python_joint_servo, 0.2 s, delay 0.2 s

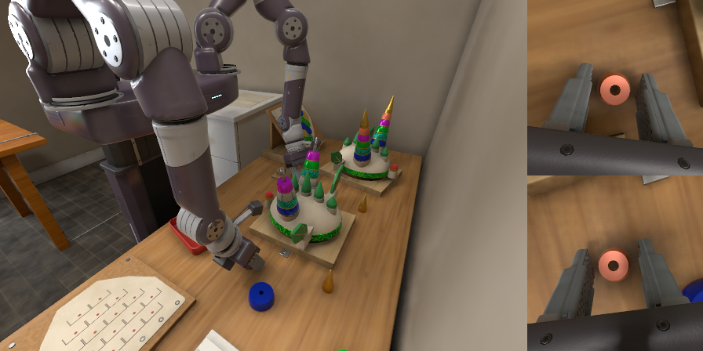R joints 2 50 70 60 94 29 0, 354 -91 780, 5 48 -88, 100 -10 1, 43. L joints 37 40 85 61 127 31 -10, 331 274 782, 42 -20 -88, -42 -91 1, 43. Torso joints 828. Base. Camera 606 -400 1251, -48 71 -51, 84 54 -3
right.servo_j([0.034, 0.864, 1.219, 1.048, 1.633, 0.504, 0.003])
right.gripper.move(0.043)
left.servo_j([0.638, 0.695, 1.491, 1.058, 2.214, 0.546, -0.167])
left.gripper.move(0.043)
torso.move(0.828)
base.move(0.000, 0.000, 0.000)

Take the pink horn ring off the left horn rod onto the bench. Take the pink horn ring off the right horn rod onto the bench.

right.servo_j([0.034, 0.788, 1.233, 1.105, 1.629, 0.504, 0.007])
left.servo_j([0.636, 0.611, 1.504, 1.124, 2.209, 0.544, -0.159])
